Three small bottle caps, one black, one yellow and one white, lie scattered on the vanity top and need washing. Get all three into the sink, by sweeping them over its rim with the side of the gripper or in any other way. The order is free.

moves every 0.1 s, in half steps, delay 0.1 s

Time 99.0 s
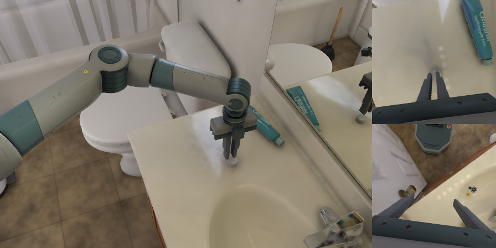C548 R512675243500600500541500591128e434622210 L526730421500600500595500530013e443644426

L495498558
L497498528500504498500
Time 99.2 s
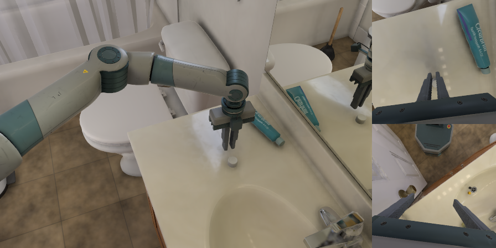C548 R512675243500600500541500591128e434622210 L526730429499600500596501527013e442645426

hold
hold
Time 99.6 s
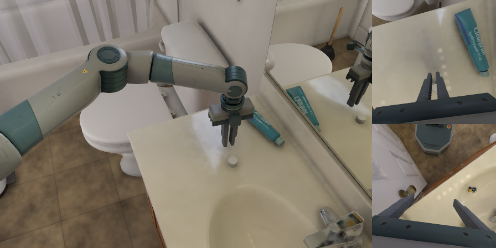C548 R512675243500600500541500591128e434622210 L526730431500600499597500526013e442645427

hold
hold
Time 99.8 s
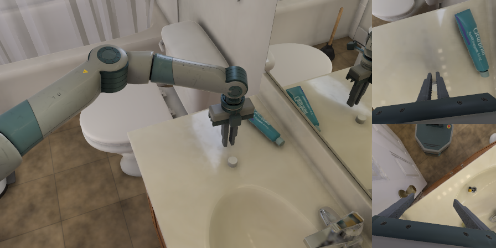C548 R512675243500600500541500591128e434622210 L526730431500600500597500526013e442645427

L496522494e512500493
L499544486
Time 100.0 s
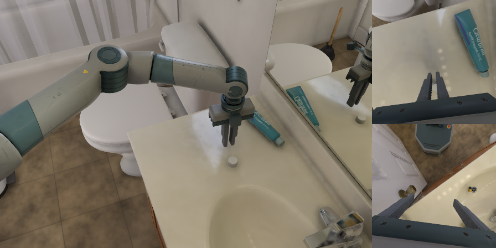C548 R512675243500600500541500591128e434622210 L526730431500600500597500526013e442645427

L503548470
L508536454
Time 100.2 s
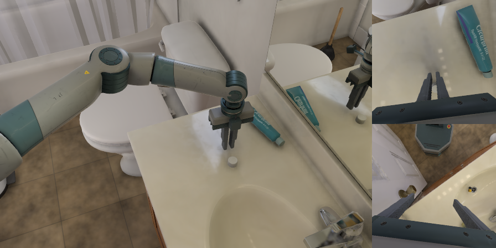C548 R512675243500600500541500591128e434622210 L526733430500600500597500526013e443645426

L513518437
L515506423
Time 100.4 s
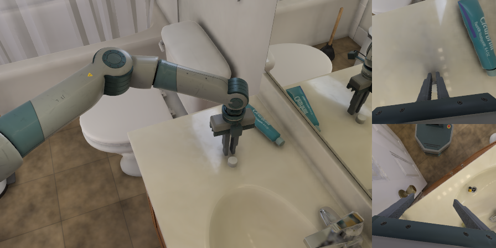C548 R512675243500600500541500591128e434622210 L527737427500600500597500526013e445645425

L520500409
L523498399
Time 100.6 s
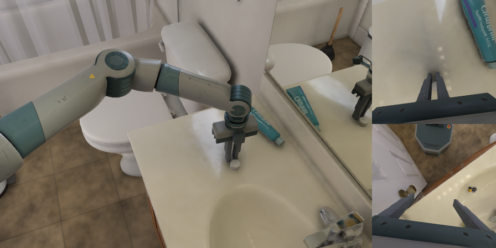C548 R512675243500600500541500591128e434622210 L529738420500600500597500526013e446646423

L527496389
L527496387e548498456
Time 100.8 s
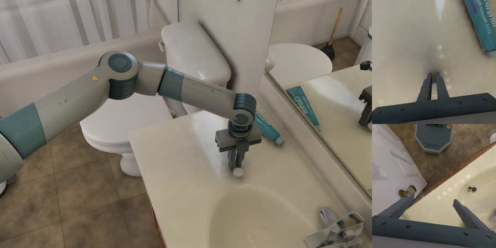C548 R512675243500600500541500591128e434622210 L531739411500600500597500526013e449646421

L527496387e548494452
L525494391
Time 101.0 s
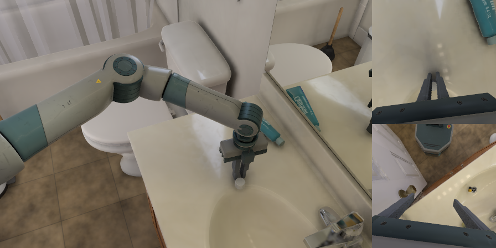C548 R512675243500600500541500591128e434622210 L534739402500600501597500526013e452646418

L520482407
L515468429
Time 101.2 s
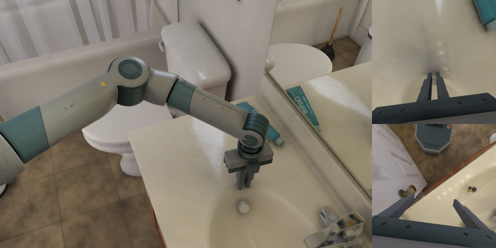C548 R512675243500600500541500591128e434622210 L536738393500600501597500526013e456645415

L508448458
L501438484
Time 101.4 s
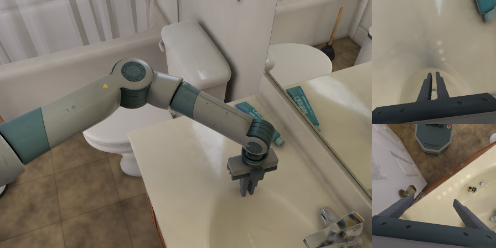C548 R512675243500600500541500591128e434622210 L538736387500600501597500526013e459645412

L496450498
L496470502
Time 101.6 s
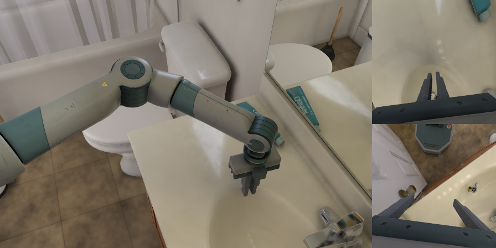C548 R512675243500600500541500591128e434622210 L538731386500600500597500526013e459643412

hold
hold
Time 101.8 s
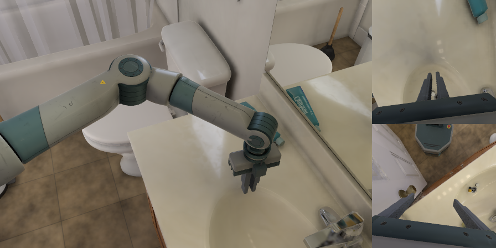C548 R512675243500600500541500591128e434622210 L538729387500600500597500526013e458642413

hold
hold
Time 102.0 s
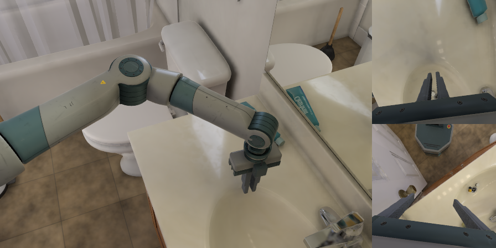C548 R512675243500600500541500591128e434622210 L538729387500600500597500526013e458642413

hold
hold
L496496500
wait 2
L480474495500500500540
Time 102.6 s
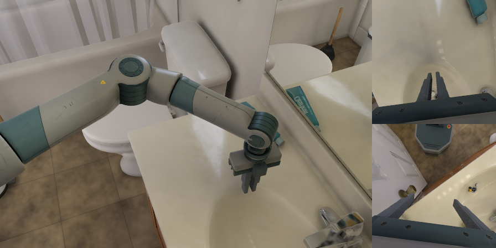C548 R512675243500600500541500591128e434622210 L538729387500600500597500526013e458642413

L462450490500500500540
L437424483500500500540
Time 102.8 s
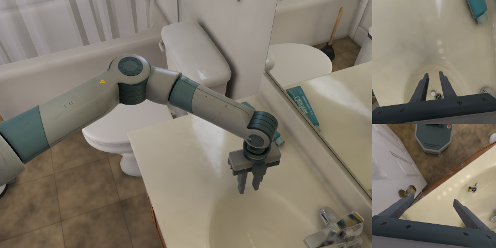C548 R512675243500600500541500591128e434622210 L537727386500600500597500526049e458642413

L417412476500500500540
L401414472500500500540
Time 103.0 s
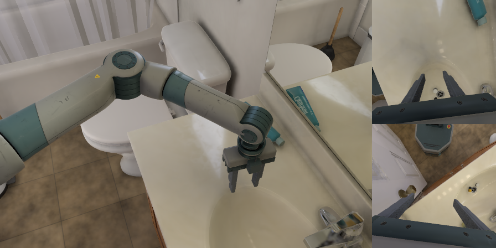C548 R512675243500600500541500591128e434622210 L532721385500600500597500526074e454641417

L395422469500500500539
L403436472
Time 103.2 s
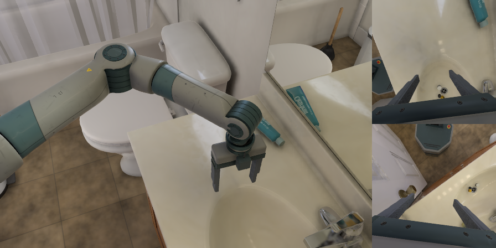C548 R512675243500600500541500591128e434622210 L524714382501600500597499526113e449640421

L419450476
L447470484
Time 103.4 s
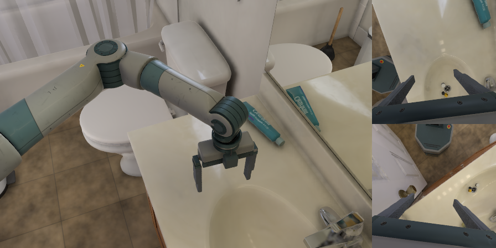C548 R512675243500600500541500591128e434622210 L518710381502600501596498526128e444639425

hold
hold
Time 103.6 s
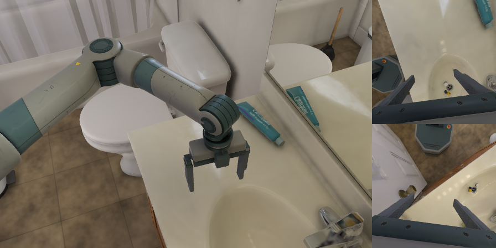C548 R512675243500600500541500591128e434622210 L512707379501600501597498526128e441639427

hold
L496496500
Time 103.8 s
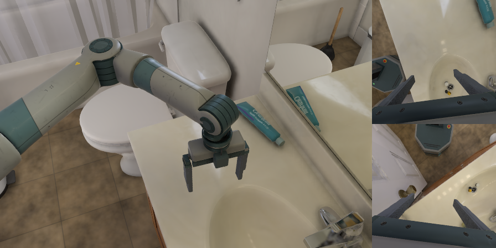C548 R512675243500600500541500591128e434622210 L511706379501600500596499526128e441639427

hold
L496496500
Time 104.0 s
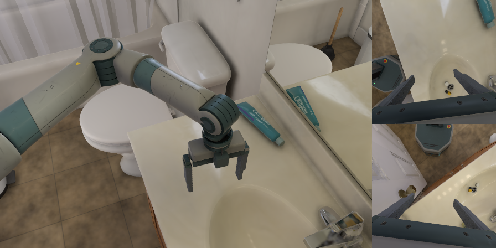C548 R512675243500600500541500591128e434622210 L511706379500600500597500526128e441639427

hold
hold
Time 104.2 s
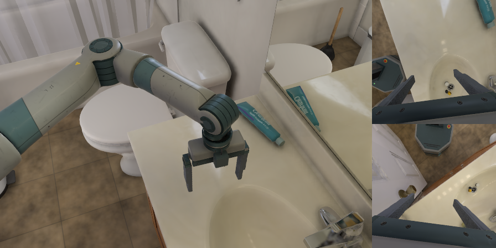C548 R512675243500600500541500591128e434622210 L511706379500600500597500526128e441639428

hold
hold
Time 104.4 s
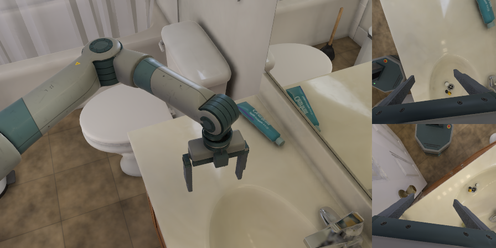C548 R512675243500600500541500591128e434622210 L511706379500600500597500526128e441639428

hold
hold
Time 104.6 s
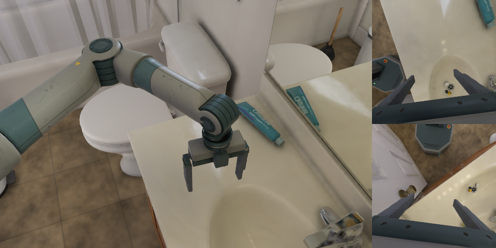C548 R512675243500600500541500591128e434622210 L511706379500600500597500526128e441639427

hold
hold
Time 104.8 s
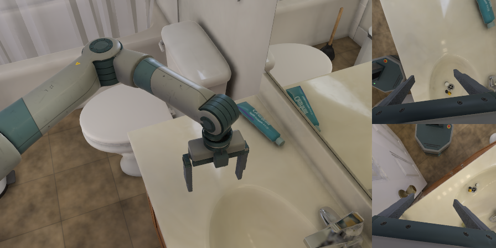C548 R512675243500600500541500591128e434622210 L511706379500600500597500526128e441639427

done
